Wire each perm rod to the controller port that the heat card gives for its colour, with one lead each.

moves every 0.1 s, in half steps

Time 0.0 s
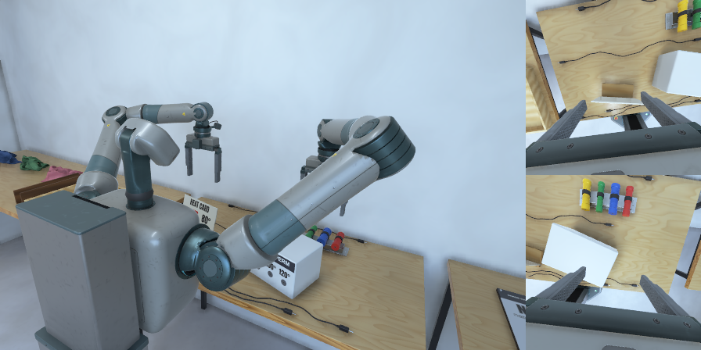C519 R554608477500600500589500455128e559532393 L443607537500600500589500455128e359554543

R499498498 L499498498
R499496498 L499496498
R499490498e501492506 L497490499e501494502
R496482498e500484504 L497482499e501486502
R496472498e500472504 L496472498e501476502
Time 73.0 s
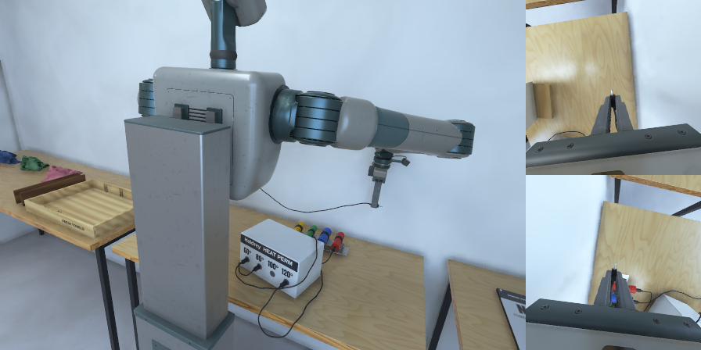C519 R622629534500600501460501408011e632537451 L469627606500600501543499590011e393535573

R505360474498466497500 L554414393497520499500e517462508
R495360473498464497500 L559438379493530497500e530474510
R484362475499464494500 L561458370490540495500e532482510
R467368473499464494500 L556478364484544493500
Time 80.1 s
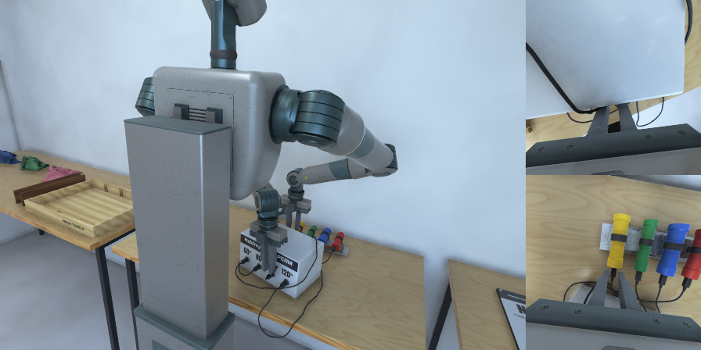C519 R539667535500600500590500456022e600564488 L512664468507600497576493435019e477579546

R500416504 L484362501486500504500
R503412508500500500527 L490366518487500506529
R507410515 L505378546495500503500
R506416517500500500527 L522394569504500500510
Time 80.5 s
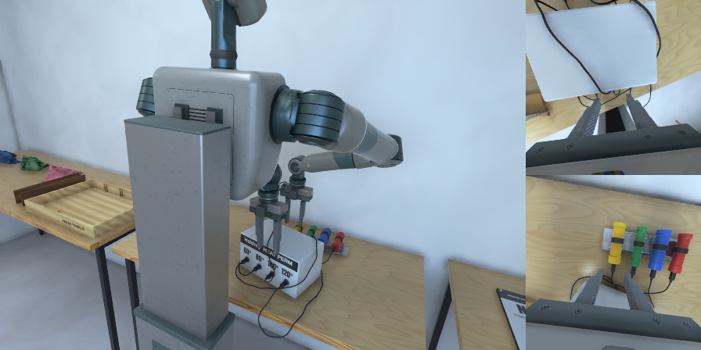C519 R539653536500600501590500456049e603556489 L511642470505599491576490436060e477566554

R509426518 L535406582511500495500
R507438515e505456511 L536422581511500495500
R506450513 L531438568
R504464510 L521458548504500500500
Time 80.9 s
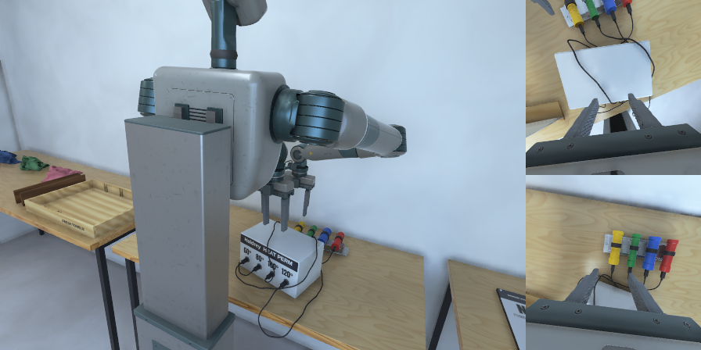C519 R541643539500600501590500456070e605549490 L517628483507600496576492435069e476551561

R500478504 L510476527
hold
hold
hold
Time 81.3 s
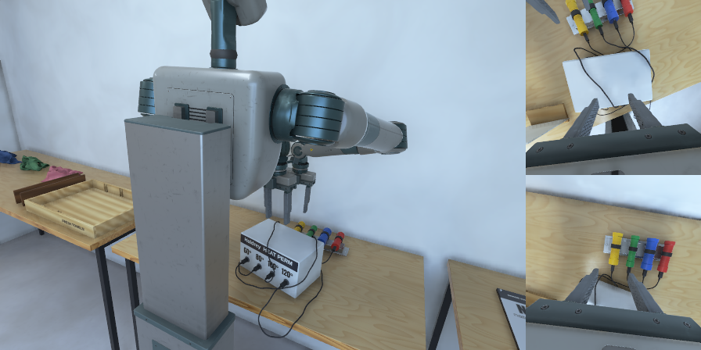C519 R541640540500600500590500456070e605547490 L518625487507600497576493435069e475548563

hold
hold
R497500499 L496500498
hold
L496500498
hold
L497500499
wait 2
R520508483500500500482
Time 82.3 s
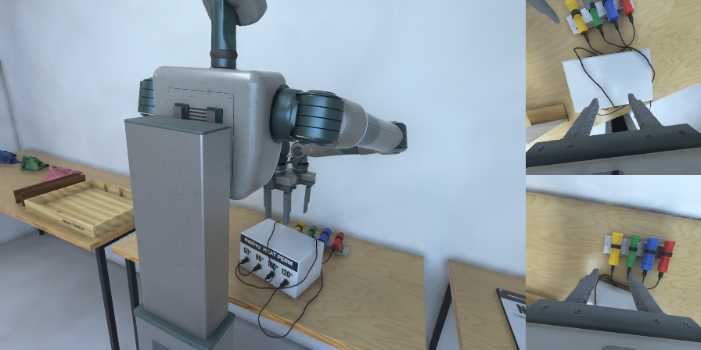C519 R541640540500600500590500456070e605547490 L518626487507600497576493435069e474548563

R543516464500500500460
R573528443
R590536430
R601546423
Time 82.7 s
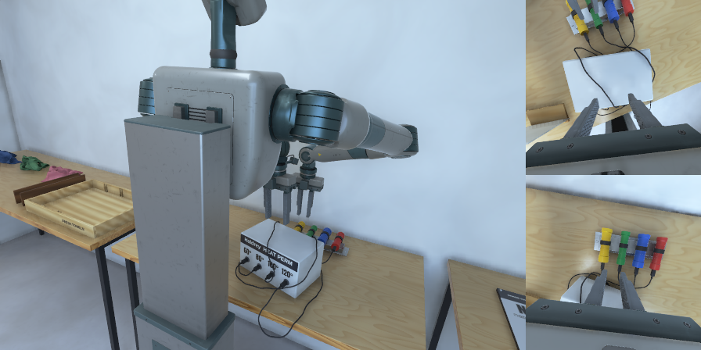C519 R549643534500600500590500456030e613548482 L518626487507600497576493435069e474548563

R599554424
R575568439499500498500
R549578458
R524576478
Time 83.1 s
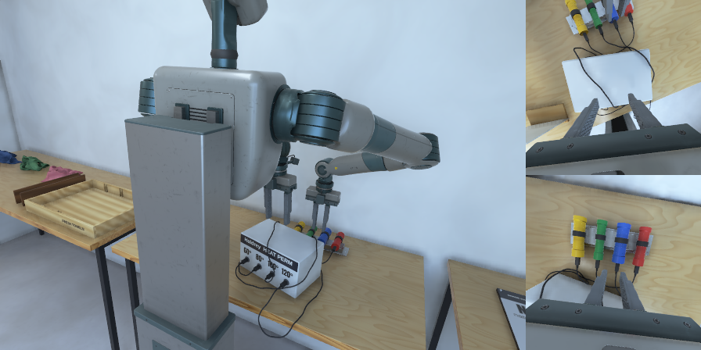C519 R565655522500600500590500456030e620552469 L518626487507600497576493435069e474548563

R508564490
R501540497
R499520498500500500500
hold
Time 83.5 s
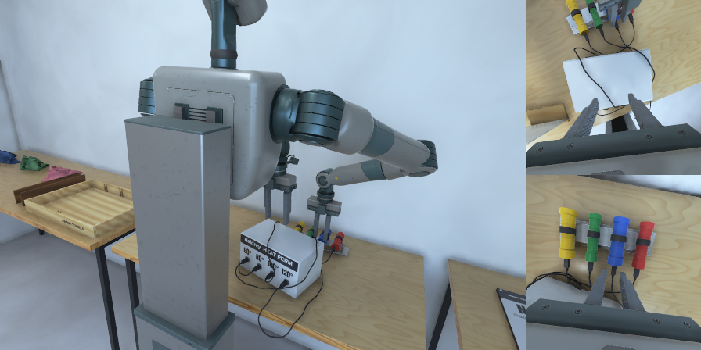C519 R566663521500600500590500456030e619557468 L518626487507600497576493435069e474548563

hold
hold
hold
R497508499
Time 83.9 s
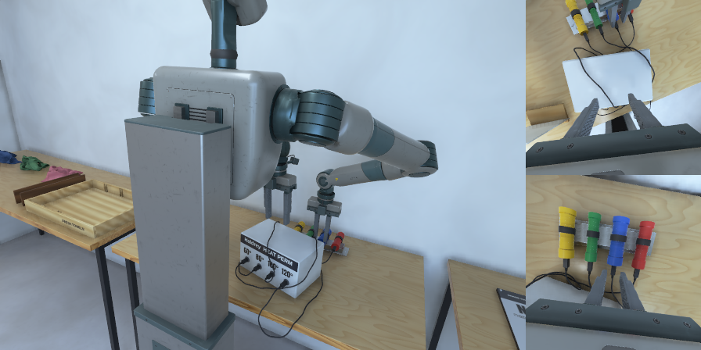C519 R567664521500600500590500456030e619557467 L518626487507600497576493435069e474548563

R497518499
R496528498
R498532497
R498532497
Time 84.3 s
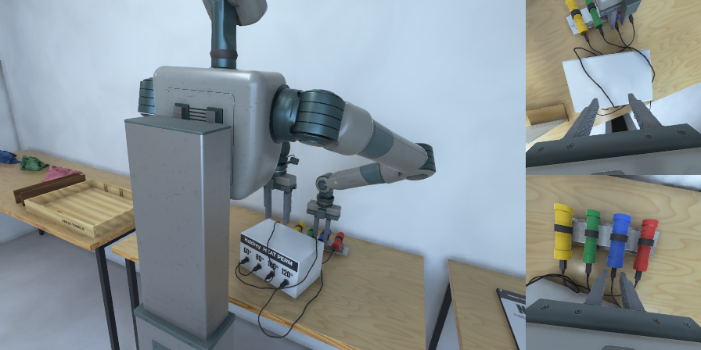C519 R566669521500600500590500456030e618559468 L518626487507600497576493435069e474548563

R498532497
R499522498
hold
hold
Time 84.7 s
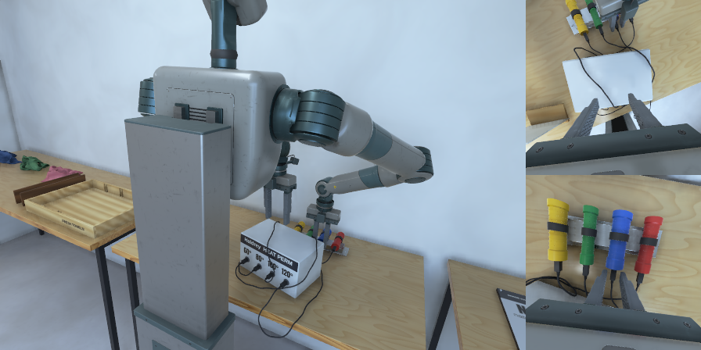C519 R567672521500600500590500456030e617562468 L518626487507600497576493435069e474548563

hold
R497498499500500500485
hold
hold
hold
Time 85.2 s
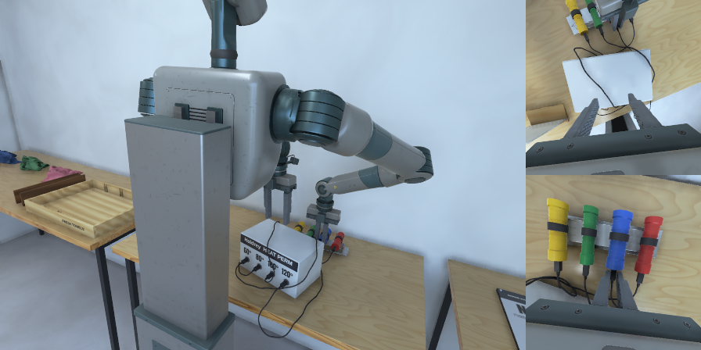C519 R567672521500600500590500456015e617562468 L518626487507600497576493435069e474548563

R497498499500500500485
hold
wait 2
R499498503502500499500
R504498510503500498500
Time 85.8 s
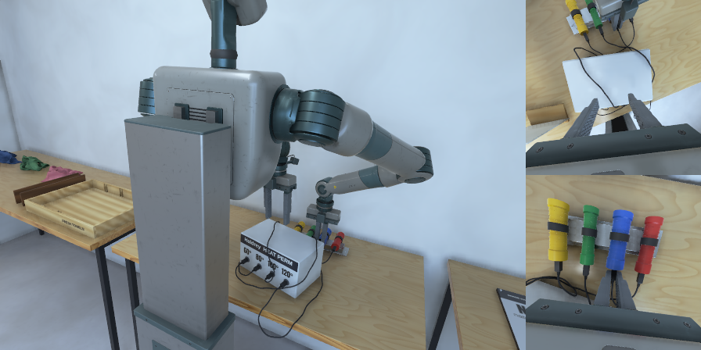C519 R566672521500600500590500456011e617562468 L518626487507600497576493435069e474548563

R507498519505500497500
R512498528
R512498528505502497500
hold
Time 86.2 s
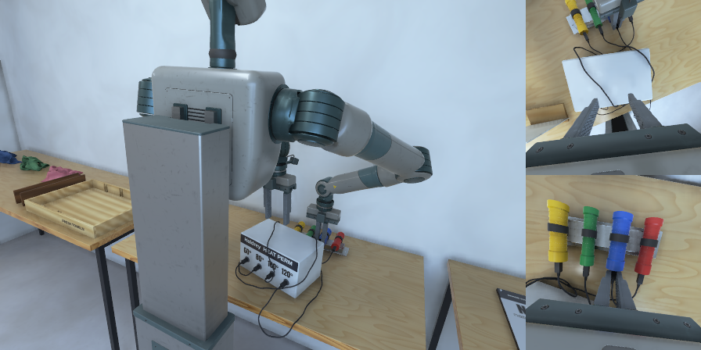C519 R567672521500600499590500456011e616562468 L518625486507600497576493435069e474548563

hold
R512498523507500496500 L499500503
R505498511505500497500e500494504
R499498498502500499500
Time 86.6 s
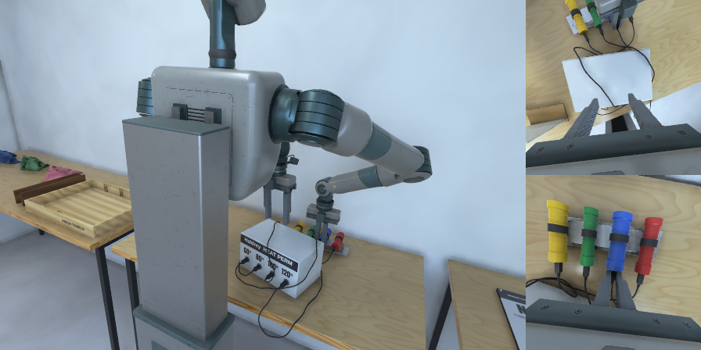C519 R567672522500600499590500456011e616562468 L518626486507600497576493435069e474548563

R498498497
hold
hold
hold
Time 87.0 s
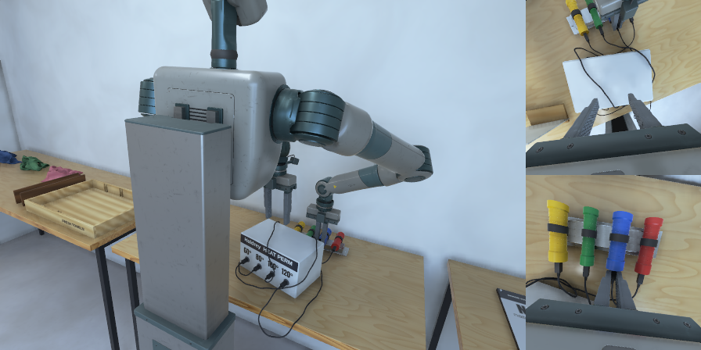C519 R567672522500600500590500456011e617561469 L518626487507600497576493435069e474548563

R499498498500500500511
hold
hold
hold
R496492500
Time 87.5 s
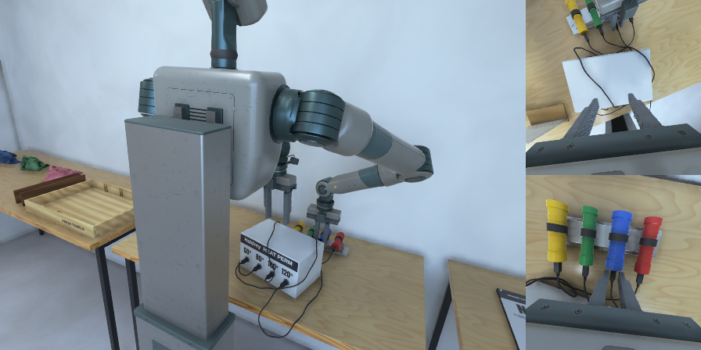C519 R567672521500600500590500456022e617561468 L518626487507600497576493435069e474548563

R496472500
R497446499
R497412499
R498388497500500500538
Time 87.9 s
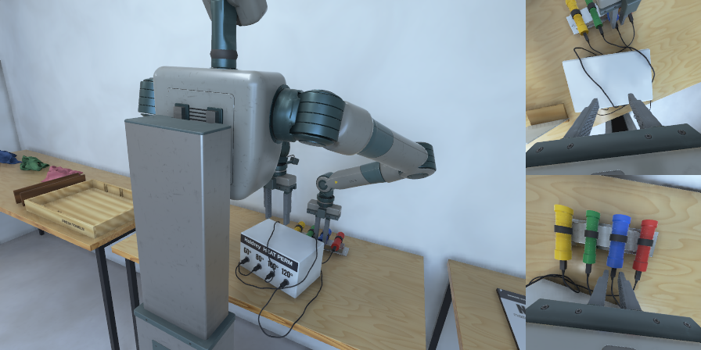C519 R567666521500600500590500456022e619557468 L518626487507600497576493435069e474548563

R496376498
R496380498499500498536
R497396499
R497418499
